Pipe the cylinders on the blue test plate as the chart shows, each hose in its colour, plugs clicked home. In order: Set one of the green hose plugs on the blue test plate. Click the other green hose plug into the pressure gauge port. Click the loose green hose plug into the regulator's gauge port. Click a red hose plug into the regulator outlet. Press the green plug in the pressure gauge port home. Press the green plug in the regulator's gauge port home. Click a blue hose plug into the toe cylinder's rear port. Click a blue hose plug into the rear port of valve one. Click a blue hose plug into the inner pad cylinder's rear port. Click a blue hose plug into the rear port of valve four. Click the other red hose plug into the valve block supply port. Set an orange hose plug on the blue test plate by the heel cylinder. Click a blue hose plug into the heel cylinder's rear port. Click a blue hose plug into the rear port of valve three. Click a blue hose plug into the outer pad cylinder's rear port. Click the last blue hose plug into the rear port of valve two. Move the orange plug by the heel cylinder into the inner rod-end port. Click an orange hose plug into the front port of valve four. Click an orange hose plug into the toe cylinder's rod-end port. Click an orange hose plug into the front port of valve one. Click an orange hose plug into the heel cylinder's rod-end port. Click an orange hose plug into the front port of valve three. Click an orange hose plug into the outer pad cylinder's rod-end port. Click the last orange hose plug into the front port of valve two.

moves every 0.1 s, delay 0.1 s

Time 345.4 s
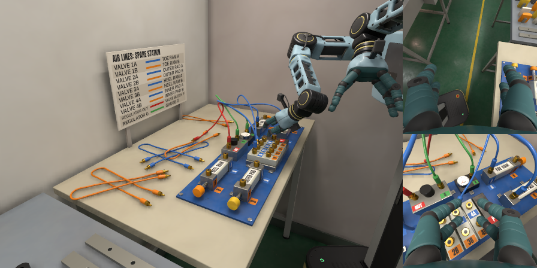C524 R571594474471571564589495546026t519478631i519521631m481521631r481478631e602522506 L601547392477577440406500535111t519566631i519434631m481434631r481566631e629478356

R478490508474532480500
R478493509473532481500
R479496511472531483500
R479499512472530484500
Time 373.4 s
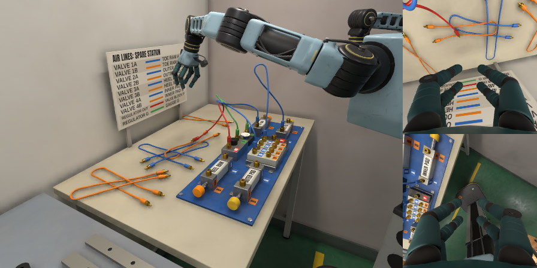C524 R648553493500600500600500492027t518479631i519522630m481521631r481479631e723507503 L484556502477596516435497424026t519521631i519479631m481479631r481521631e528506423

L491558509513462485500
L499564503511464485500
L507571499508471488500
L515575498506480492500
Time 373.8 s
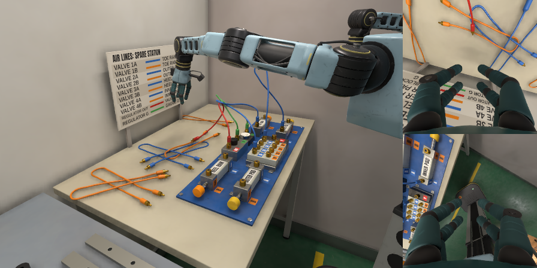C524 R648553494500600500600500492027t518479631i519522630m481521631r481479631e723507503 L480574506486597521474517405026t519521631i519479631m481479631r481521631e529517430

L523575496
L529569495502495498500e494520492
L528554494e496513495
L524537494
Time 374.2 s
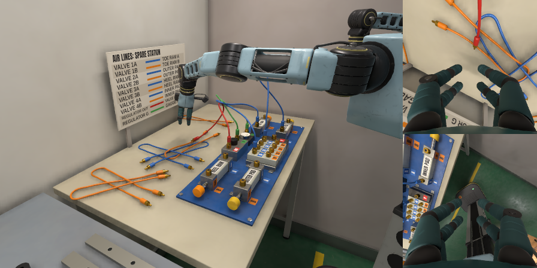C524 R648553493500600500600500492027t518479631i519522630m481521631r481479631e723507503 L486599506489597523492523403026t519521631i519479631m481479631r481521631e527526427

L516521495
L509510496
L505504498
hold
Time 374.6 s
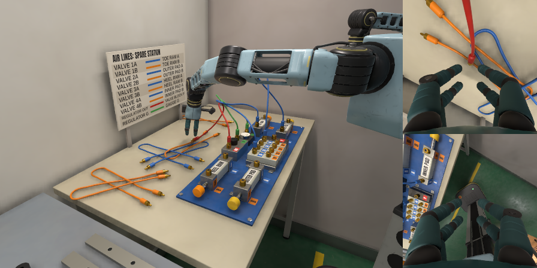C524 R648553493500600500600500492027t518479631i519522630m481521631r481479631e723507503 L492608505489597524493523403026t519521631i519479631m481479631r481521631e526527425

L502500499
hold
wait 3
L501499498
L501498498
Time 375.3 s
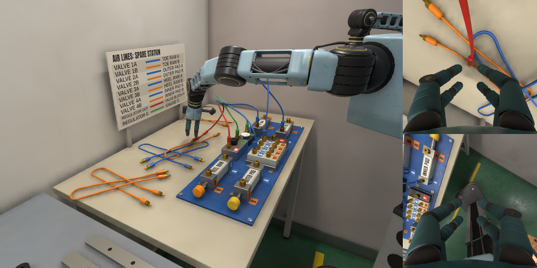C524 R648553493500600500600500492027t518479631i519522630m481521631r481479631e723507503 L492609504489597524493523403026t519521631i519479631m481479631r481521631e526528425

hold
hold
L501499498
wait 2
L502502499500501501500
L502505500500502501500
